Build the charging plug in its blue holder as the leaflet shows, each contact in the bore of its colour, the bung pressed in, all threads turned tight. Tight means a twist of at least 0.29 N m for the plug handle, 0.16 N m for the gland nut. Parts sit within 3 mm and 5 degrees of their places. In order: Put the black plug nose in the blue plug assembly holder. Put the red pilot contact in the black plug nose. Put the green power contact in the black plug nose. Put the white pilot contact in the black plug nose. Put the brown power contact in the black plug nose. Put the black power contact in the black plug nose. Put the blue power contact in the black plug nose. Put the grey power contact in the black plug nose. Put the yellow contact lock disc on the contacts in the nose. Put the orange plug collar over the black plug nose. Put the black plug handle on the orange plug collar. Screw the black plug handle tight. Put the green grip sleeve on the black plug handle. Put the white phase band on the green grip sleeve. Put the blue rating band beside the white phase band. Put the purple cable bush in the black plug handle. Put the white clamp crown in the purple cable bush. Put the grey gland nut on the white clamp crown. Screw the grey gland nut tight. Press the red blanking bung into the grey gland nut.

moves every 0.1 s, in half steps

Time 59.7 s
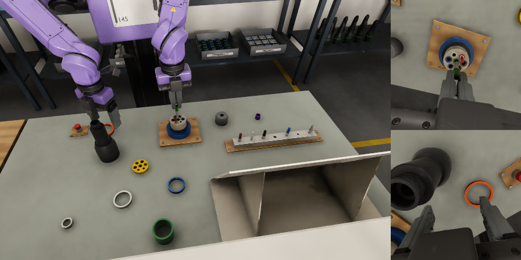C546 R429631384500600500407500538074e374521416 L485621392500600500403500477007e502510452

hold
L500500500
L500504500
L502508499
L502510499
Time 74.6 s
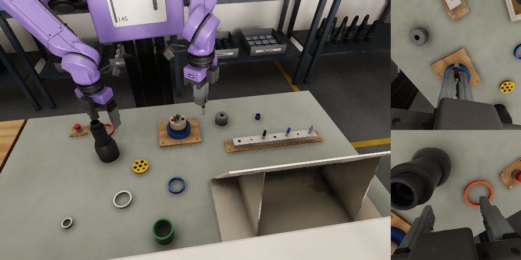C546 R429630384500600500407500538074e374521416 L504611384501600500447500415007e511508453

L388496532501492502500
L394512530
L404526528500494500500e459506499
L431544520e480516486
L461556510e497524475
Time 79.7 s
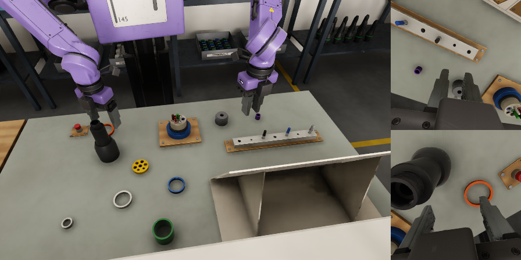C546 R429630384500600500407500538074e373521416 L544619380499600500406499465024e545523454

L576566486499524498500e535560485
L546568491500518500500
L518550495
L504524499497504499500
hold
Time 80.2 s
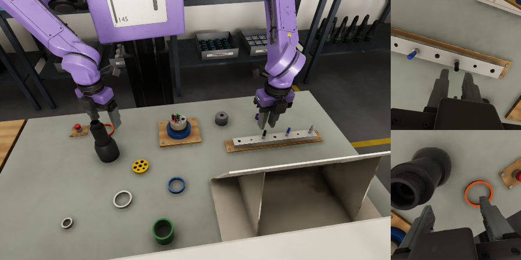C546 R429631384500600500407500538074e373521416 L555632379499600500403500477024e550534450

hold
hold
L500514500
L501528497
L502534499
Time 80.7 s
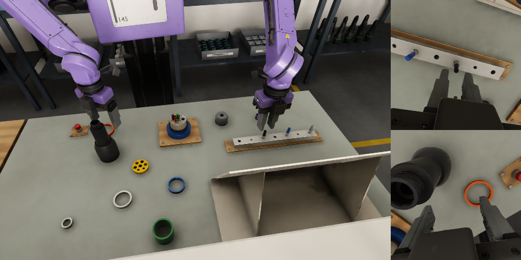C546 R429630384500600500407500538074e373521416 L555634379500600500403500477024e550534450

L501528497
L500516500500500500500
hold
hold
hold
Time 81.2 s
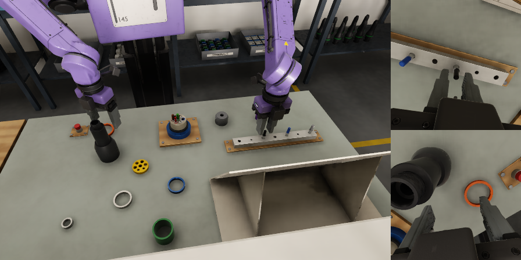C546 R429630384500600500407500538074e373521416 L555637378500600500403500477024e550536449

L500500500500500500476
hold
hold
hold
L500480500
L500446500
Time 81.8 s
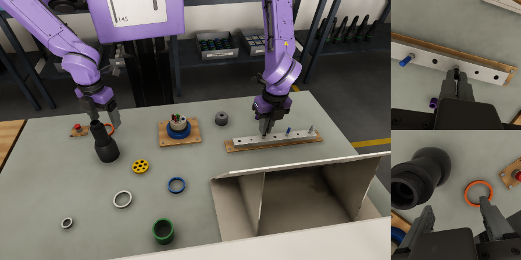C546 R429631384500600500407500538074e373521416 L555637378500600500403500477007e550536449

L486412503
L465396509500502500500
L435400516
L412416521502504499500e475438529
L393436523502506499500
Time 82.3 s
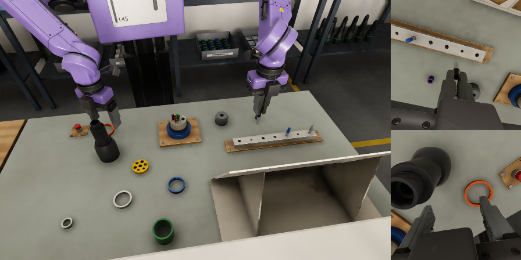C546 R429630384500600500407500538074e373521416 L545616380500600499402500479007e546522455

L384454527503506501500
L378464529501506502500
L375474530
L374482529500504500500
L374490529501506502500e447474496
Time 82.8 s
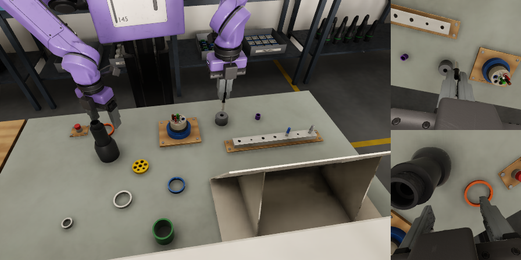C546 R429630384500600500407500538074e374521416 L518608387501600499402500483007e536511458

L374498529501506502500e448482494
L374506529501506502500e446486488
L378518529e440492482
L386532526500504500500e438500477
L410552521
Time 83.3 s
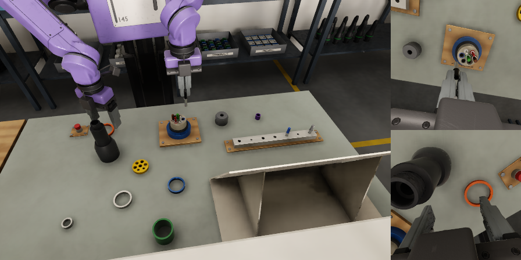C546 R429630384500600500407500538074e374521416 L490610393500600500401500486007e522508455

L445566512
L477560507501502502500
L496536501
hold
hold
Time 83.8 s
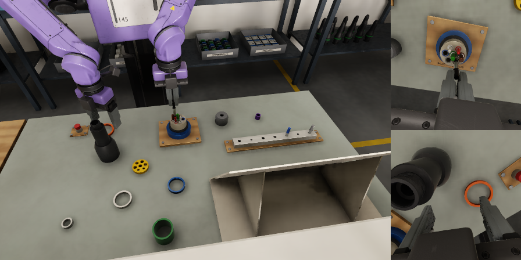C546 R429631384500600500407500538074e373521416 L483621395500600500401500488007e516512450

hold
L500500500
L502504499
L502506499
L502510499
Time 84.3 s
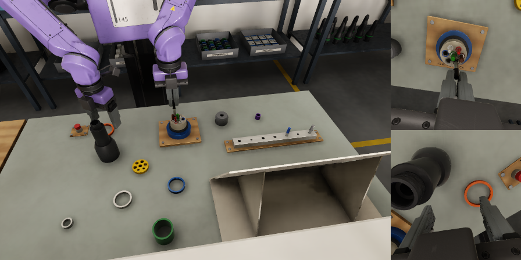C546 R429631384500600500407500538074e373521416 L483621395500600500401500488007e516512450

L500512500
L500514500
L500512500
L500512500
L501512502
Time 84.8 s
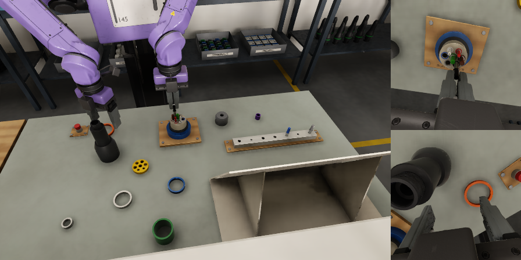C546 R429631384500600500407500538074e373521416 L483624395500600500401500488007e516514449

L501514502
L501514502
L500514500
L500512500
L500512500
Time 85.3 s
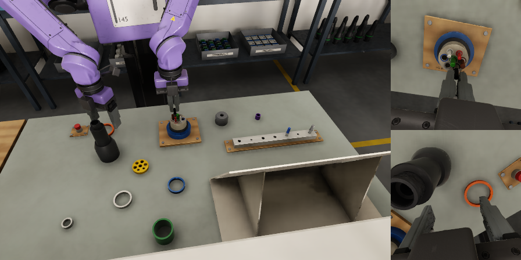C546 R429631384500600500407500538074e373521416 L483627395500600500401500488007e515515447

L500512500
L500514500
L500514500
L500510500
hold
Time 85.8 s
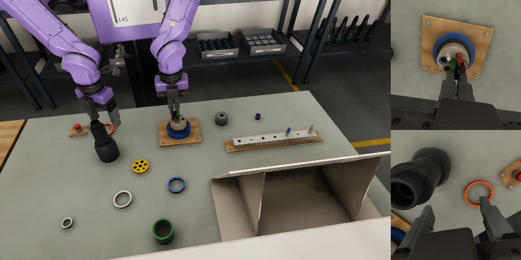C546 R429631384500600500407500538074e373521416 L483630395500600500401500488007e514516446

hold
L500502500500500500517
hold
hold
hold
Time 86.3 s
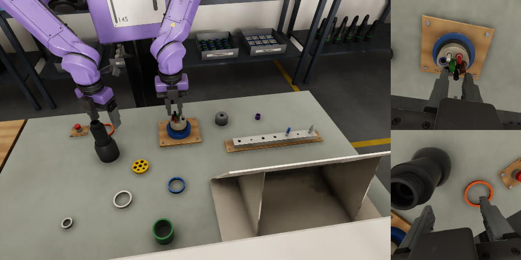C546 R429631384500600500407500538074e373521416 L483631395500600500401500488024e514516446

L500490500
L504460499
L514430497
L545420494e547468540
L578430492e566478539
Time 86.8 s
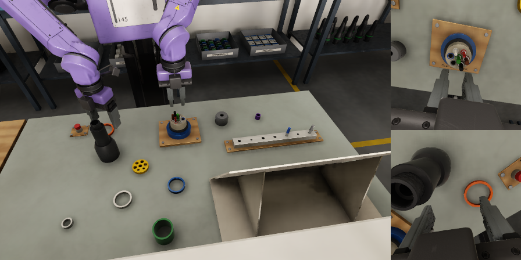C546 R429631384500600500407500538074e373521416 L488619394500600500401500488024e518512451

L608450487
L621466482
L627480480
L628486481
L626492482e565520518
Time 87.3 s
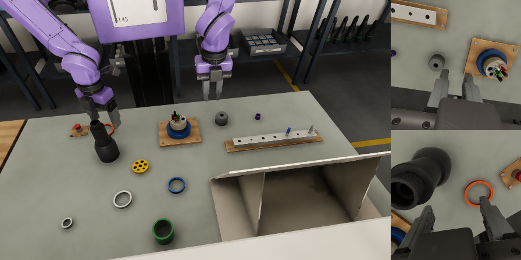C546 R429631384500600500407500538074e373521416 L515612390499600500401499488024e534512457

L626498482
L628504481
L630508481
L628512481
L626518482e547544499
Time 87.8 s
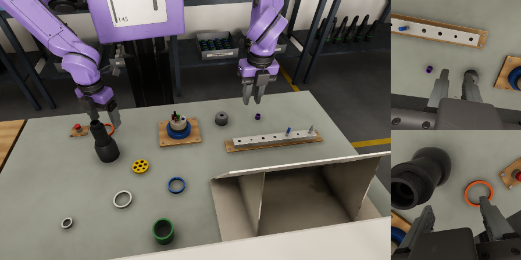C546 R429631384500600500407500538074e373521416 L545613386500600500401500488024e547518460

L624524483e544550496
L621534482e539556490
L617546481e532562483
L605560484
L574570487
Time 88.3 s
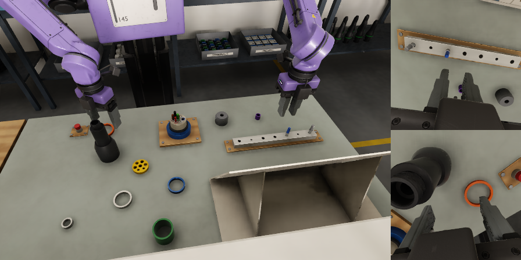C546 R429630384500600500407500538074e373521416 L572623382499600501401499488024e556532457

L542570493
L516548496
hold
hold
hold
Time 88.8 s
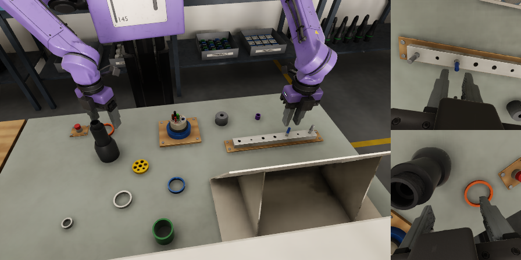C546 R429630384500600500407500538074e374521416 L575631381500600500401500488024e557539454

hold
L499514498
L499526498
L500534500
L500528500
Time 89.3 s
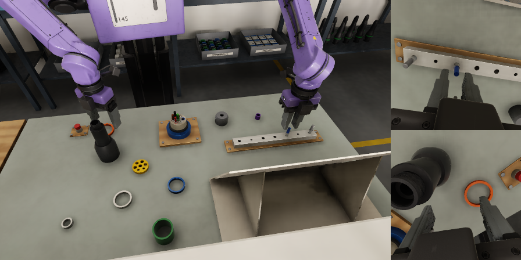C546 R429631384500600500407500538074e374521416 L575635381500600500401500488024e557541453

L500518500
hold
hold
hold
L498500501500500500476
hold
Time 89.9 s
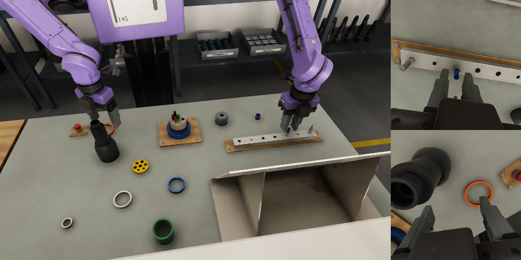C546 R429631384500600500407500538074e374521416 L575637381500600500401500488011e557542452

hold
hold
L500480500
L500444500
L488410502500508500500
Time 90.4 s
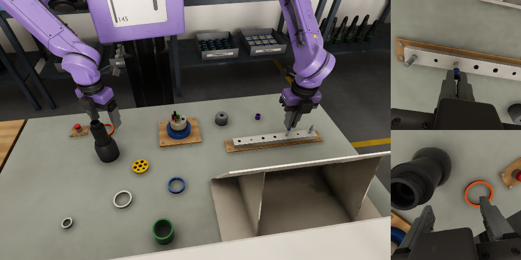C546 R429631384500600500407500538074e374521416 L575632381500600500401500488007e557540453

L462396506500518500500e498440533
L431404511500528500500e496440534
L408422511500534500500
L394442514503538501500
L385458514503540501500
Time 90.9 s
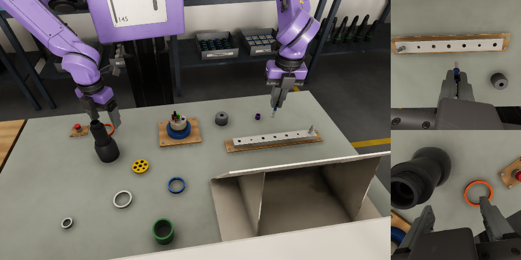C546 R429630384500600500407500538074e373521416 L557613383500600499401500512007e555526460

L383468514503542501500
L383476514500542500500
L384482516500542500500e479478501
L384488516500542500500
L383492514501542502500
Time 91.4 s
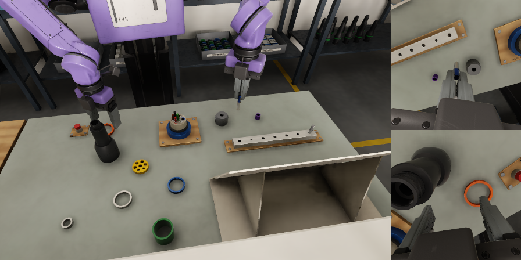C546 R429631384500600500407500538074e373521416 L531608387501600500410501544007e549519461

L382496515501542502500
L382502515501540502500
L380510516500540500500e464496473
L380520516500538500500e461502466
L382532515501536502500e457508461
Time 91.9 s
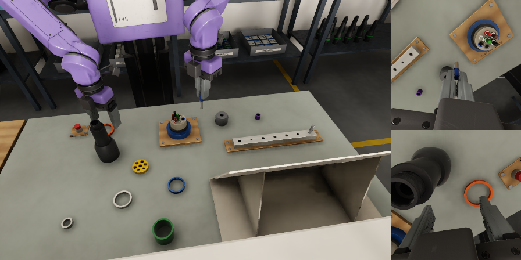C546 R429630384500600500407500538074e373521416 L503610390501600500429501570007e541517456

L400546512501532502500e458516458
L429560510501524502500
L461556504498516501500
L485534501
L498512501
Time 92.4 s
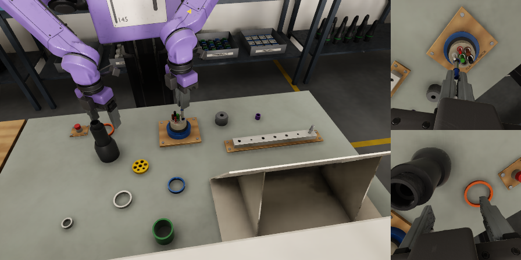C546 R429631384500600500407500538074e373521416 L491621392500600500440500580007e534521448

hold
hold
hold
L500502500
L500506500
L500510500
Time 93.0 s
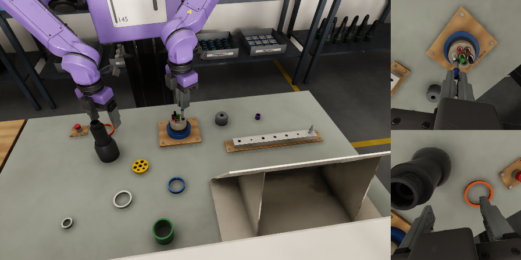C546 R429631384500600500407500538074e373521416 L491621392500600499440501580007e534521448

L500512500
L500514500
L500514500
L500514500
L500512500
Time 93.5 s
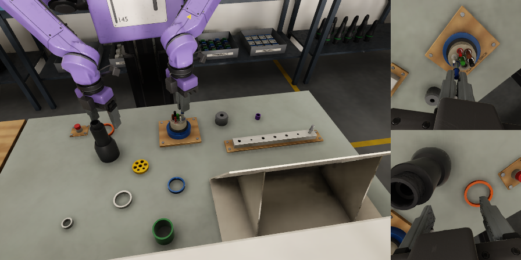C546 R429631384500600500407500538074e373521416 L491624392500600499440501580007e533522447

L500512500
L501512502
L501514502
L500514500
L500514500
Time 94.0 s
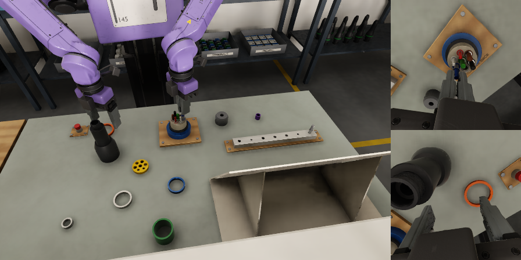C546 R429630384500600500407500538074e373521416 L491627392500600499440501580007e533523446

L500512500
L500512500
L500512500
L500510500
hold
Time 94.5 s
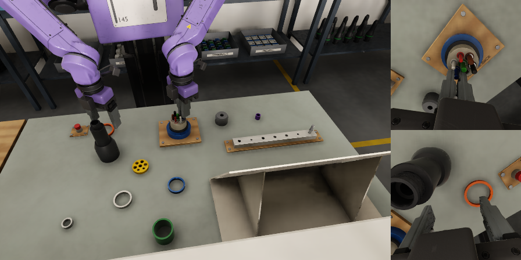C546 R429631384500600500407500538074e373521416 L491630392500600500440501580007e532525445

hold
L500500500500500500517
hold
hold
L503476501
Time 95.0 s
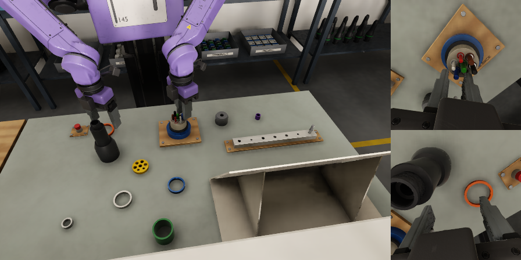C546 R429631384500600500407500538074e373521416 L491630392500600499440501580024e532525445

L506442500500498500500e517478521
L532422499500494500500
L565426497501490502500
L600444494503486501500
L619460491502486499500
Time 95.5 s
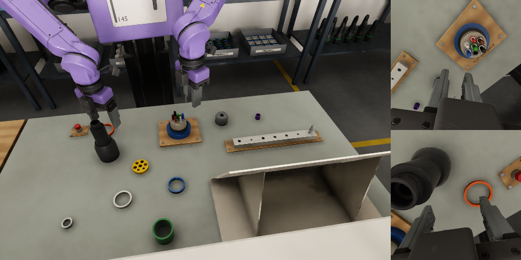C546 R429630384500600500407500538074e374521416 L501616391500600499436500576024e540519453

L625474491502484499500e558504544
L628482492500482500500e556512541
L628488492500480500500e552516536
L629492492499480498500e546518530
L629498492501480497500e542522525
